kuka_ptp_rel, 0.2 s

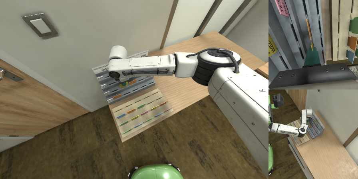R joints 17 73 -102 95 72 -80 -30, 824 237 89, 0 0 -100, -93 -37 0, 1. Torso joints 521. Base. Head -4 62. Camera 507 190 596, 47 -4 -88, -8 -100 0

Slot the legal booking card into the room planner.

PTP_REL {A1 -0.17, A2 -1.05, A3 -0.66, A4 -0.95, A5 -0.98, A6 0.77, A7 -0.34}
GRIP(0.0)
